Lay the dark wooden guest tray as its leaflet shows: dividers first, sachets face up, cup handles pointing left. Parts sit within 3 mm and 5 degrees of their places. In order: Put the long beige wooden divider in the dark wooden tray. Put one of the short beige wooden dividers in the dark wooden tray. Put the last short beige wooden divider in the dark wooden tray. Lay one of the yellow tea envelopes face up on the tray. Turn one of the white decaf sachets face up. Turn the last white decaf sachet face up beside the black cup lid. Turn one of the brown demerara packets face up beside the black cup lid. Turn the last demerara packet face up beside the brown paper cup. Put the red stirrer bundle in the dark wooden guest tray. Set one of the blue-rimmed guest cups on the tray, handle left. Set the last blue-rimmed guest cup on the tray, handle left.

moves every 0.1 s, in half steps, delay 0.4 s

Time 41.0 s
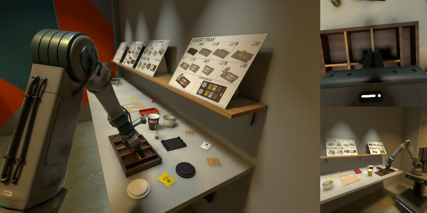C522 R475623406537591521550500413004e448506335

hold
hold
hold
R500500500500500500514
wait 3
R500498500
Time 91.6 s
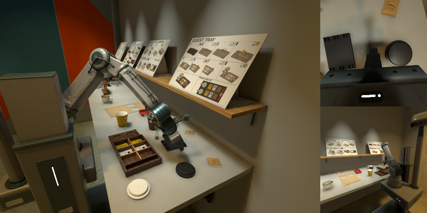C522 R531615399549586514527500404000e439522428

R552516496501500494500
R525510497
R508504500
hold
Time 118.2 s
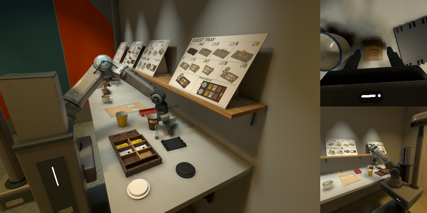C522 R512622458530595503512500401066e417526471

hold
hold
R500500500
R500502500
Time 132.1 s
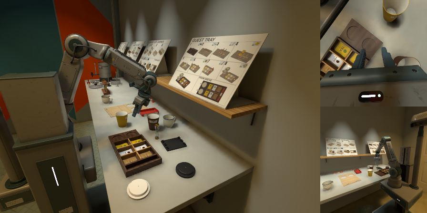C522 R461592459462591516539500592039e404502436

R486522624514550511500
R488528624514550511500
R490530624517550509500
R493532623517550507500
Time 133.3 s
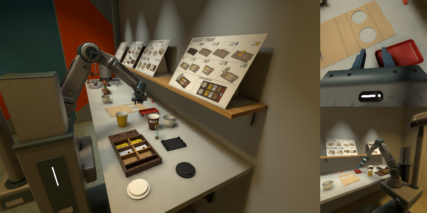C522 R455607538490571569599500514039e406511457

R540526628509522498500
R549524626507518497500
R554520620507516497500
R555518604505512497500
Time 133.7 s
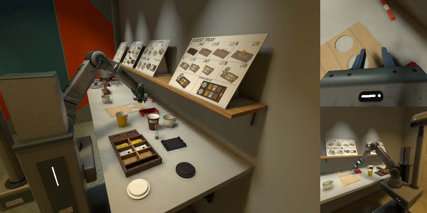C522 R460613566505565575600501493039e408522472

R553516582503508496500
R546512556502504498500
R538508536
R526504515
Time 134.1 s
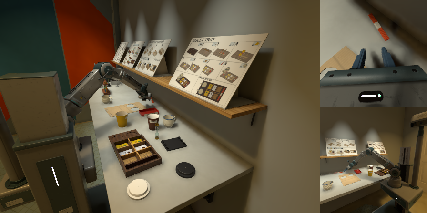C522 R470617591513562577599501483039e411540487

R511502504
hold
hold
hold
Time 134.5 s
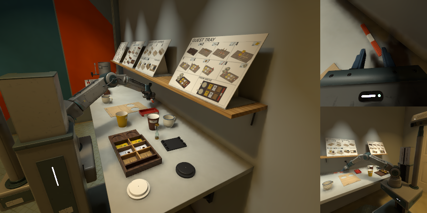C522 R477619600514562577598500481039e414553492

hold
R505514517
R510526534500502500500
R508534542
R505524536
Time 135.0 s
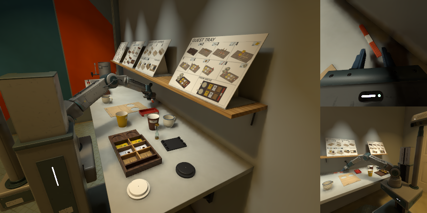C522 R478619600515562577598500481039e414553492

R504514521
hold
hold
hold
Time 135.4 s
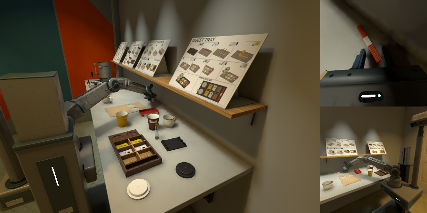C522 R479624607515562577598500480039e416566496

R482500497500500498496
R465498491500498500493
R451496491
R451500492500500500500
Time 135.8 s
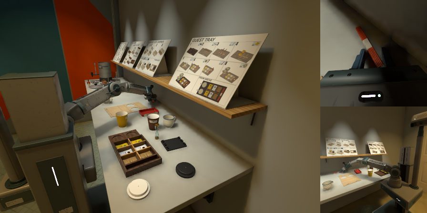C522 R480625608515562577598500480039e417568497

R452502497
R462500499
R480500500
R492500500500500500497
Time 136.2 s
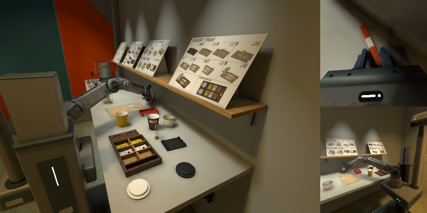C522 R472625607515561578598500481032e412558496

hold
hold
hold
hold
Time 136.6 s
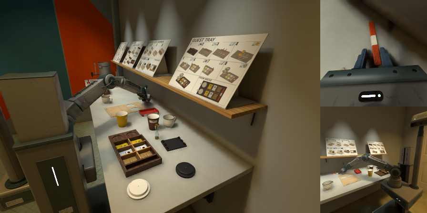C522 R466625607515561578598500481030e409555496

R498486487
R495472475
R494464470494496501500
R493474474485494503505
R501484484483494505500
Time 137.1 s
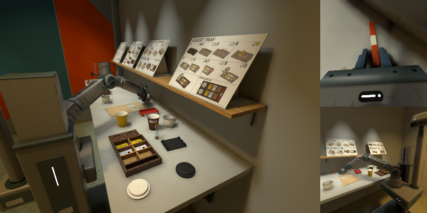C522 R465624606515561578598500481029e409553495

R508492491483494503500
R509500496
hold
hold
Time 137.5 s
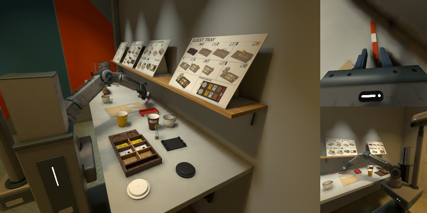C522 R465618601512567573599500484034e406548494

hold
hold
hold
R500516512498500502500
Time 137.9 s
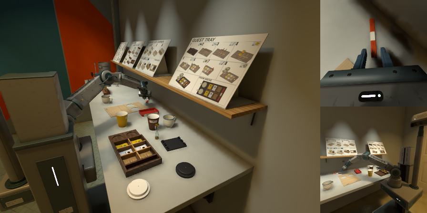C522 R466618600510570570599500486034e406549495

R502530523
R503536525
R504526519
R502516511
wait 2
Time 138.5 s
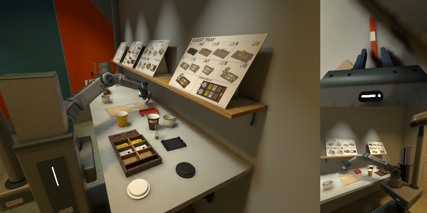C522 R466622603510571569599500486034e408556497

hold
R500500502500500500479
hold
hold
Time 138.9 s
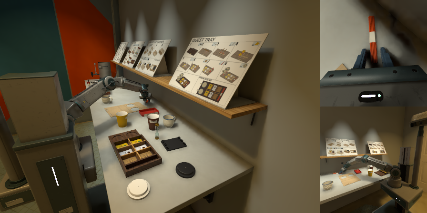C522 R466625605510571569599500486034e408559498

hold
hold
hold
R499496496
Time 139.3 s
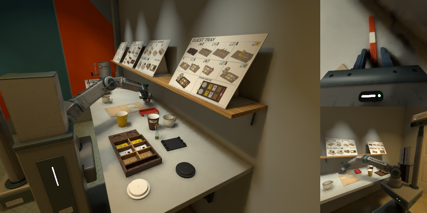C522 R466625605510571569599500486034e408559498

R493484484
R482470468500498500494
R467464441500494500500
R455464418500488500500
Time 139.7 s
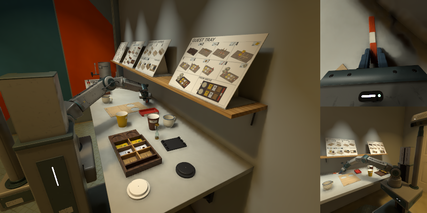C522 R466625605510571569599500486017e408559498

R453462397500484500500
R459462386498480500500
R466460383498478500500
R470462382498478502500e492424425
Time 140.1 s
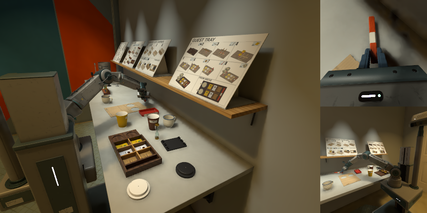C522 R460618594507571570599500490017e405541491

R473462379498476502500
R477462375498474500500
R482462372498472500500
R486462371498470502500
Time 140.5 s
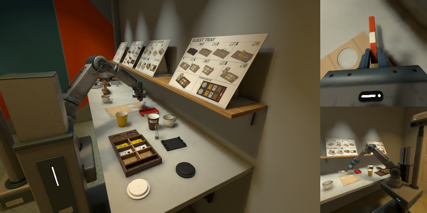C522 R452610570498571570600500504017e404521474

R491464370498468502500
R495466369498468502500
R499468369498466500500
R505470369496464499500
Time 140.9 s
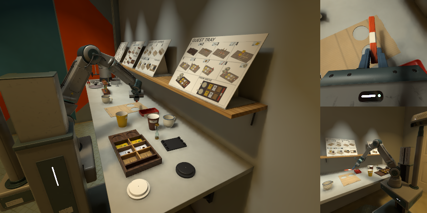C522 R448602543484571568597499523017e402509457

R511474368496464499500
R513476368496462499500
R519478369496460499500
R523482368496458499500
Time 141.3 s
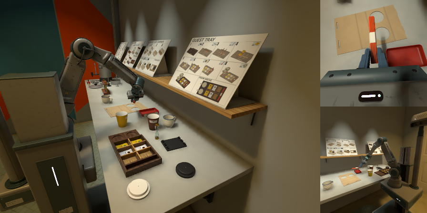C522 R447595516469572562589499546017e401504445

R527486369496458499500
R531488370496458499500
R535490370496456497500
R537494371496456497500
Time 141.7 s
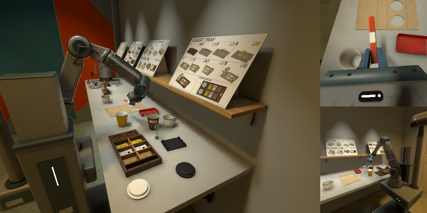C522 R450591489454574550573499569017e404503439

R539500373496454497500
R543504374497454495500
R547508375497454495500
R546512377497452495500
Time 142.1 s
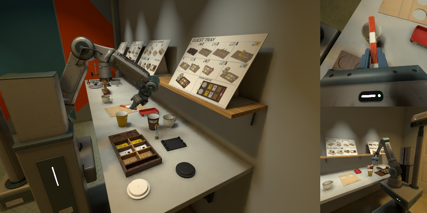C522 R456589462443575533549499587017e411505436

R548518379497452493500e545522480
R550524379497452493500
R552530380498452491500
R553534384498452491500
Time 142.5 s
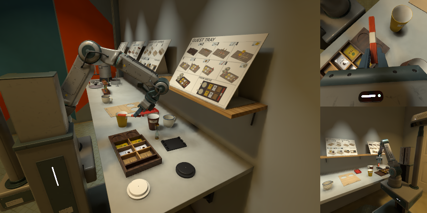C522 R465590436438578512517498599017e421509434

R552540388500454492500
R550544391500456492500
R544548409500460492500
R536546428500468492500
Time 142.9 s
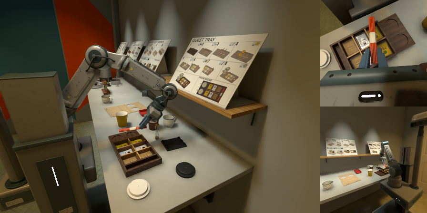C522 R475596412442581491482499598017e429514429

R528542450499478494500
R516534469500488498500
R507520487500494500500
R503508496
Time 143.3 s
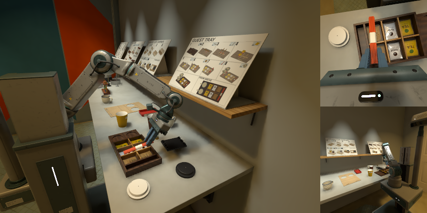C522 R483605394450584476456499590017e435519425

hold
hold
R506514499498500498500
R510528500
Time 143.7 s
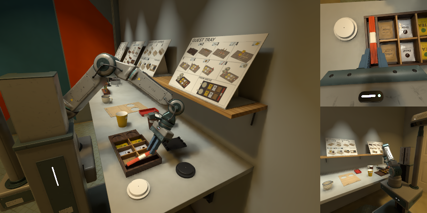C522 R486610390452584474451499587017e438521424

R508534500
R502530500500500500490
R498518500
R500506500500500500523
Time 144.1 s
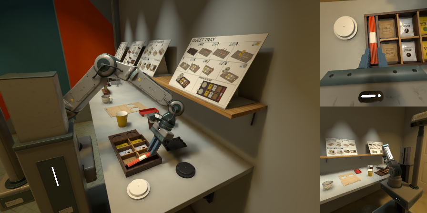C522 R487613389453584473451500587017e439522425

hold
hold
hold
hold
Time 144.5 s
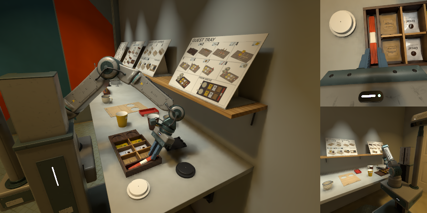C522 R487617389453584473450500587017e441524425

hold
R500496500500500500460
R500494500
hold
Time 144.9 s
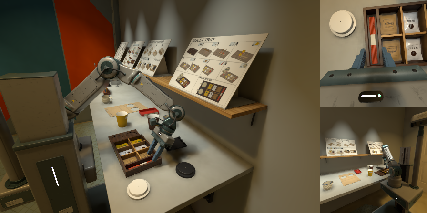C522 R487617389453584473451500587040e441524425

R496498499500500498500
R485500493506500489500
R472500484512500480500
R465498479515500476500
R465500479515500476500
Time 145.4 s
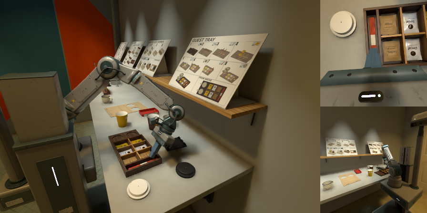C522 R487616389453584473451500587000e440523425

R469508482512500478500
R474516485510500482500
R485526493506500489500
R494530497
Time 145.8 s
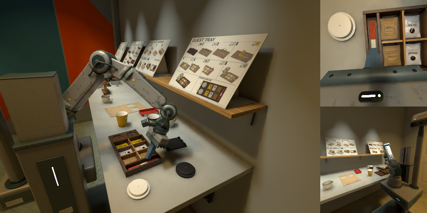C522 R481616386465592480450500587000e430514420

R500520500
hold
R498502500
hold
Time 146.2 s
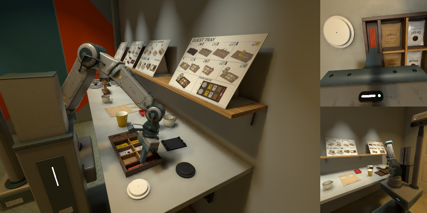C522 R477620384476596486450500587000e427511417

R496502499
R494502499
hold
R498500500
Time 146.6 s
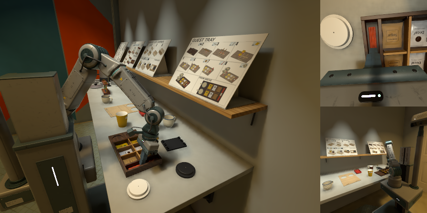C522 R477622384476596486450500587000e427511417

R500488500
R500474498
R500468498
R500472500
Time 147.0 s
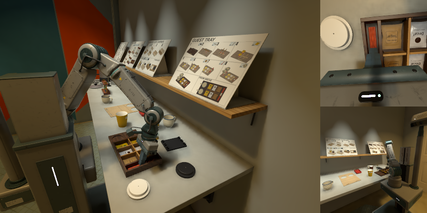C522 R476622383476596486450500587000e427511417

R500484502
R498494500500500500540
R500500500500500500540
R500500500500500500540
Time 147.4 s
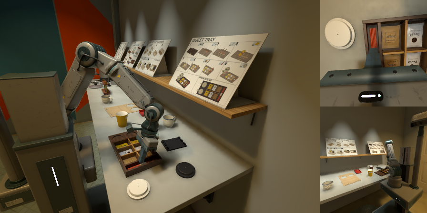C522 R476616383476596486450500587000e424509417

hold
hold
hold
R501478506500500498500
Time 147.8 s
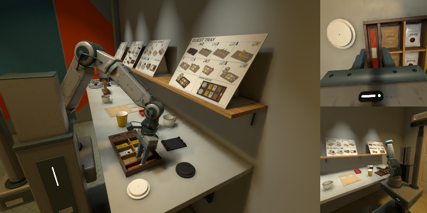C522 R476616383476596486450500587050e423509417

R503452517503500494500
R507436548509498485500
R511434580514498478500
R516436607516498472500
R518442616518498471540
